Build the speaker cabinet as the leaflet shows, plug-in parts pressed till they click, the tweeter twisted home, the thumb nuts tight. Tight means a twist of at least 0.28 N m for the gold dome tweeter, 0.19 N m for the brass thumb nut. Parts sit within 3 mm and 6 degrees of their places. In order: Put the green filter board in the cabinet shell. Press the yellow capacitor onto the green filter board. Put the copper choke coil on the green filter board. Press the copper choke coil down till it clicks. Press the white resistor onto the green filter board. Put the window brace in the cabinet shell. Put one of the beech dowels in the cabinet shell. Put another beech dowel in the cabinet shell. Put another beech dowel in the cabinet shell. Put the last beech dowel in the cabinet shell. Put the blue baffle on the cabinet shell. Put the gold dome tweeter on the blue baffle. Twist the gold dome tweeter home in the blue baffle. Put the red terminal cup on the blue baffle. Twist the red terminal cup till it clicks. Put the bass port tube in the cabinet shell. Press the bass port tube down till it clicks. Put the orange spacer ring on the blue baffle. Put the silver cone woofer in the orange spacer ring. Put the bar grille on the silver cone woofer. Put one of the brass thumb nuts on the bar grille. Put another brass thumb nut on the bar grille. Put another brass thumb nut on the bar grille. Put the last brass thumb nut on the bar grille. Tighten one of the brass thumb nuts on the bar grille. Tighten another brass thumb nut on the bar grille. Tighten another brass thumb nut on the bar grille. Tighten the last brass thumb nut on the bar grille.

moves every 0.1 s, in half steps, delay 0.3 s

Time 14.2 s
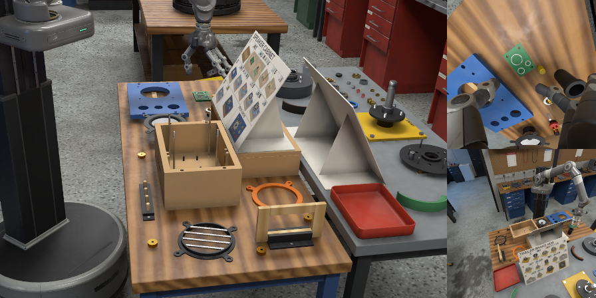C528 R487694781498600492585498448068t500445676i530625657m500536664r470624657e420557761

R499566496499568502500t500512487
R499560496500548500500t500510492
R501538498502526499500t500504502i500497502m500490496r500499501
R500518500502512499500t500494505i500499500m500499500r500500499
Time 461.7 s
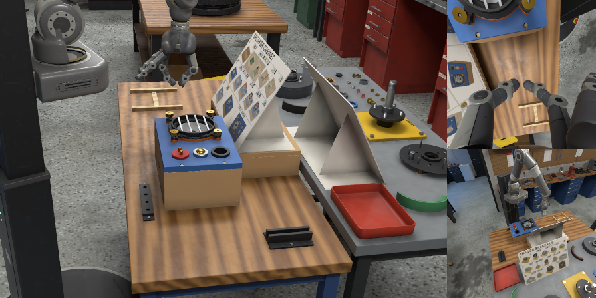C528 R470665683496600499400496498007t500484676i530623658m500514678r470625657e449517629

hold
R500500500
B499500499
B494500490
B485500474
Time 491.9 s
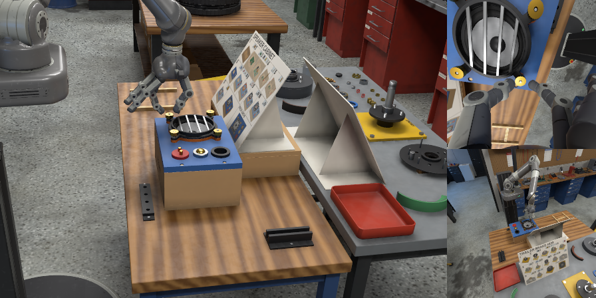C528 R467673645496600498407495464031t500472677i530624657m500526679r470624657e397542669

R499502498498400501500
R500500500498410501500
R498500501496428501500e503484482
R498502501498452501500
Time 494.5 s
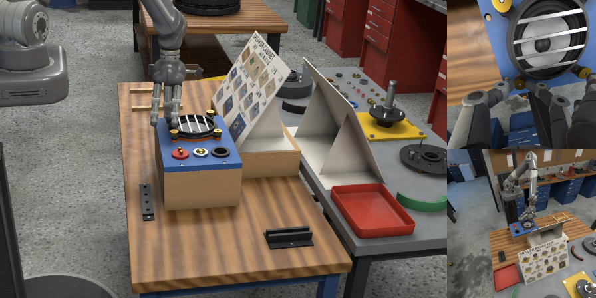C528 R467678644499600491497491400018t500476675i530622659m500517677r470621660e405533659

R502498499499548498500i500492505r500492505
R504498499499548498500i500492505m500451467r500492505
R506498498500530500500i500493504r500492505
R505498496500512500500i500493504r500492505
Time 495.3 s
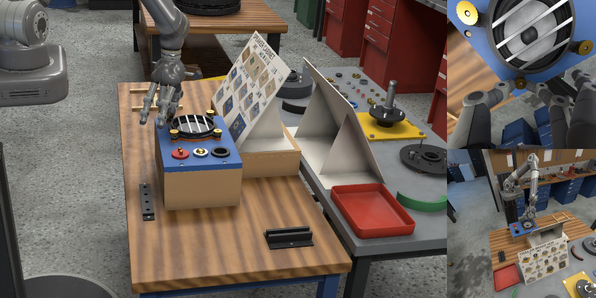C528 R466678645496600492461491408017t500477675i530603671m500517677r470601673e403537663

R505496496t500499500i500503498m500501500r500503499
Rt500498500m500502500r500503499
R503498497500498500500t500497500m500503500
R501500498500480500500m500502500
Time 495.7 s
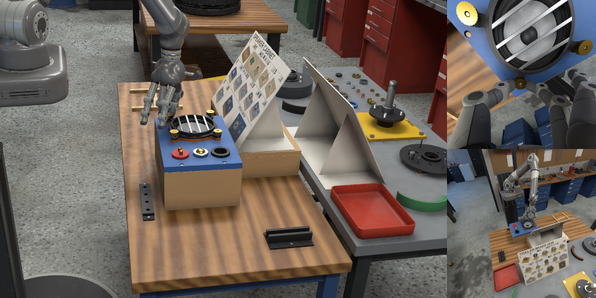C528 R466678645496600492461491408018t500476675i530599674m500517677r470598675e403537663

R500502500500464500500t500498500
R500502500500472500500i500501500
hold
Ri500509495m500504500r500509495
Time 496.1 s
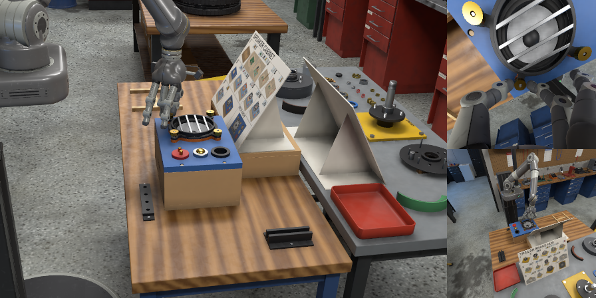C528 R467678644497600492470491405025t500472675i530602672m500520678r470600674e403536663

R498498501t500501500i500515491m500505500r500514491
Rt500503501i500521486m500496501r500523483
Rm500496501
Rt500504501m500495500
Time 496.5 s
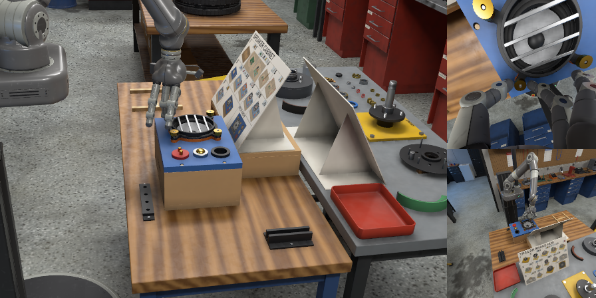C528 R467678644498600492478491403027t500472675i530606670m500522678r470605672e404535661

Rt500499500m500494499
Rt500501500m500497499
Rt500514495i500497502m500478491r500497503
Rt500528488i500494505m500461478r500493506
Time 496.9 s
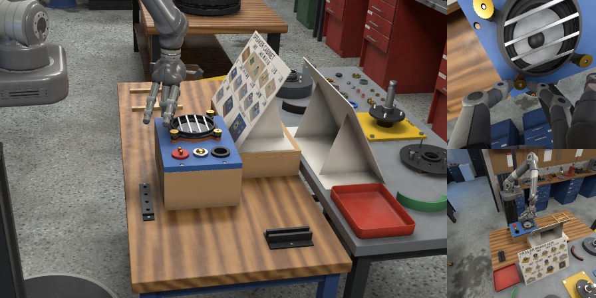C528 R467678644498600492478491403022t500474676i530624657m500520679r470624657e404535661

Rt500537481i500493506m500449466
R502500499500502500500i500492506r500492506
R502500499500514500500i500492506r500492506
R501498498500526500500i500492506r500492506
R501498498500530500500i500492505r500492505
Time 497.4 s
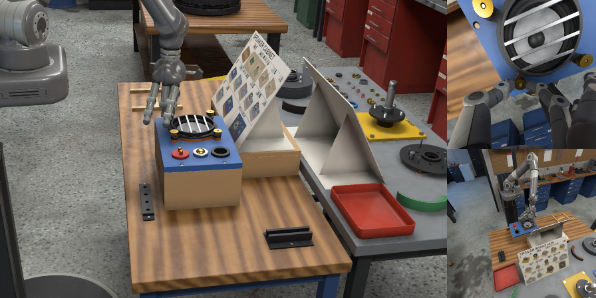C528 R467678644498600492478491403017t500476675i530619661m500517678r470619662e404535661

R501498498500530500500i500492505r500492505
R501498498500520500500i500492505r500492505
Ri500492505m500450466r500492505
Ri500492504r500492504
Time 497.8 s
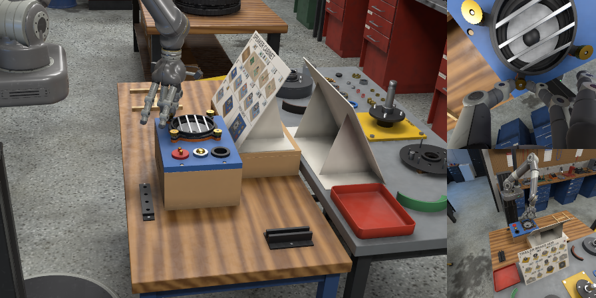C528 R467678645496600492463491407017t500477675i530610668m500517677r470610668e403537663

Ri500496502
R499498498500504500500i500497501r500496502
R499498498500516500500i500497501r500496502
R499498498500530500500
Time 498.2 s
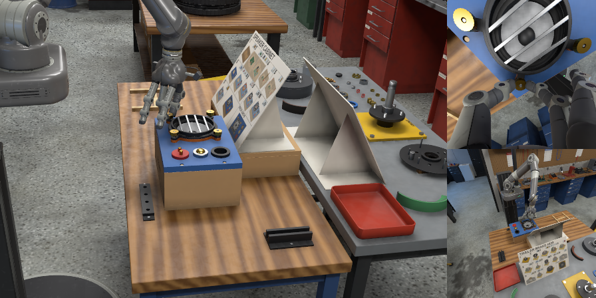C528 R467678644496600492456491411017t500477675i530600674m500517677r470601674e403537664

R499500498498538501500
R499500498498536501500e489520520
R499498498500522500500
hold
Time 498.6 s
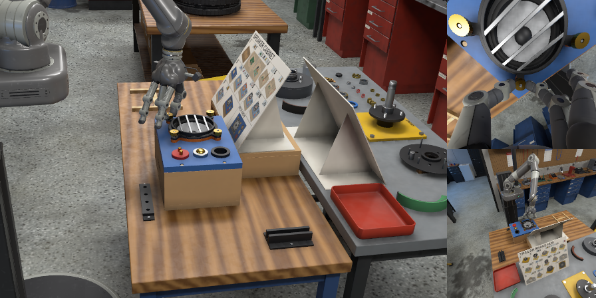C528 R467678644495600493446492416017t500477675i530596676m500517677r470596676e403538665

R499500498500504500500
hold
R498498499500504500500
R498498499500516500500
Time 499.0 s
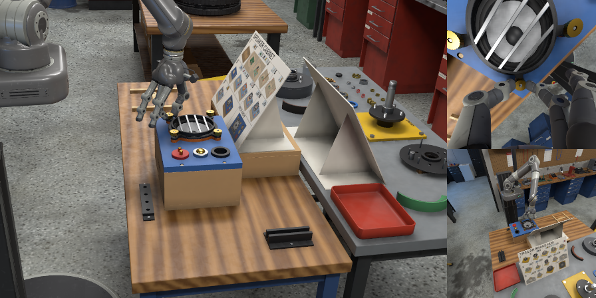C528 R467678644494600494434491426017t500477675i530595676m500517678r470595677e402541667

R499500498500526500500
R499500498500520500500
hold
hold
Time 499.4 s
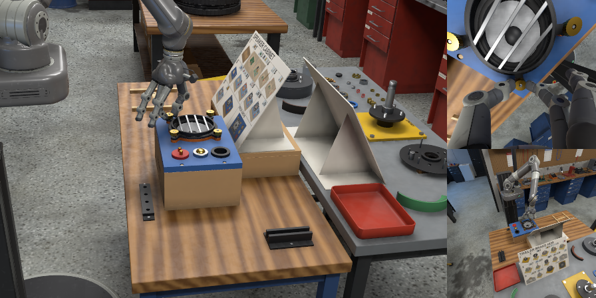C528 R467678644494600494430491429017t500477675i530595676m500517678r470595677e402541667

R498498499t500526488i500499500m500459477
Rt500509497i500499500m500485494
Rt500499500i500501500m500501500
R499494498t500498500i500501500m500502500
R499482498t500498500m500503500
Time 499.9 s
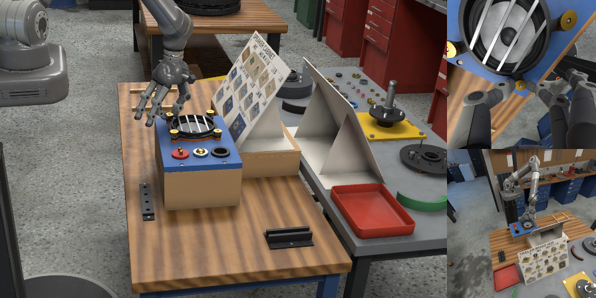C528 R467678644493600494425491434017t500477675i530595676m500517678r470595677e401542668

R500470500t500498500m500503500
R500466500
R500472500i500512494m500505500r500512493
R500484500t500500501i500518490m500505500r500517491
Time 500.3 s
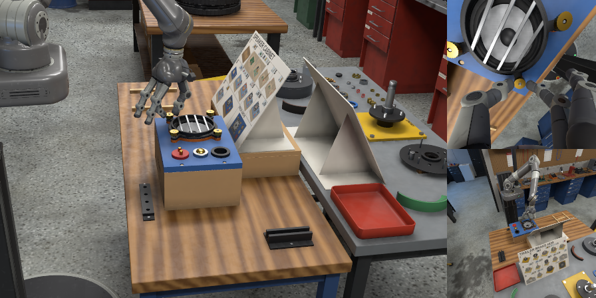C528 R467675644493600495425491435023t500473675i530596676m500520678r470595677e401541667

Ri500519489r500520487
Ri500515490r500516489
Ri500511491r500513490
R502500499500498500500t500504500i500509492m500496500r500511492
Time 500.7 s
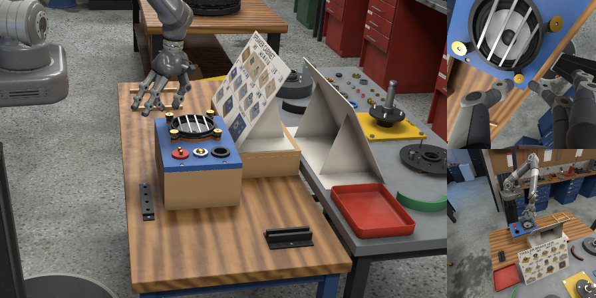C528 R467670644493600495424491435029t500472676i530608669m500525678r470607670e398537665

R504500499500488500500t500511500m500488500
R507498496500474500500t500510497i500504496m500485495r500501500
R512494492500452500500t500503500i500504496m500498500r500500499
R517492488500430500500t500503499m500497499
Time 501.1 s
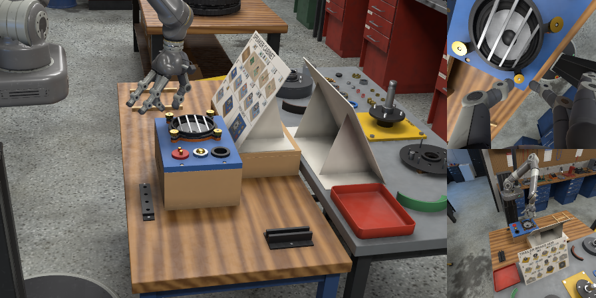C528 R467670644493600494425491435029t500473676i530619662m500525678r470622659e398537665

R520494483502416499500t500516493i500502498m500477490r500499501
R520496483502410499500t500502501i500505495m500499501r500504497
R518496482502408499500t500508497i500504496m500490496r500503497
R516496483500408500500t500512496i500499501m500485493r500496503
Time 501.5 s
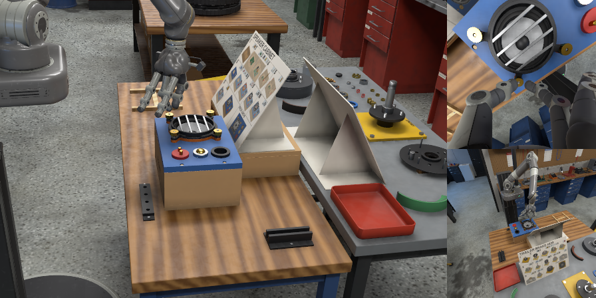C528 R470669643496600492453491412013t500480675i530619662m500516677r470621660e401534661

R515496481500406500500t500501500i500506495m500498500r500503498
R515496481502406499500t500504499i500500499m500494498r500499501
R513496481502406499500t500495502i500505496m500508504r500505496
R511496480500408500500i500504496r500505496
